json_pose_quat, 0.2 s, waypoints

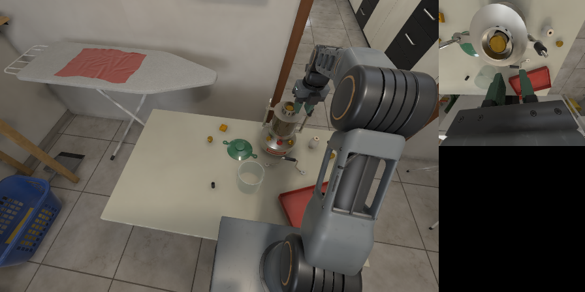R 574 -38 288, -1 1 -100, 19 -98 -1, 28. Base. Camera 11 177 812, 56 8 -83, 15 -99 0
{"arm": {"position": [0.574, -0.038, 0.288], "rotation": [0.003, -0.996, -0.094, 0.002], "gripper": 0.028}, "base": [0.000, 0.000, 0.000]}

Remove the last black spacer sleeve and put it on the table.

{"arm": {"position": [0.605, -0.078, 0.298], "rotation": [0.001, -0.996, -0.094, 0.001]}}
